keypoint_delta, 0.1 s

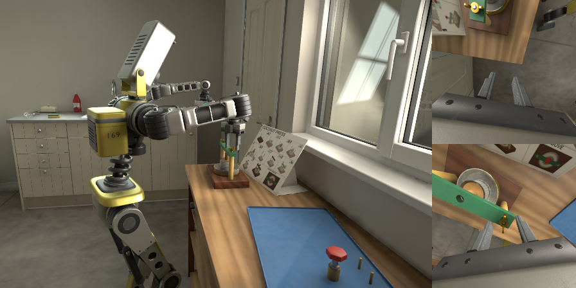R 89 340 1310, 0 100 0, 78 0 -63, 50. L -60 265 1617, 1 100 0, -99 1 -13, 36. Base. Camera 546, 1 24 97, 100 -3 0

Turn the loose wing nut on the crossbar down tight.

R500507500 L500500500 B500500500
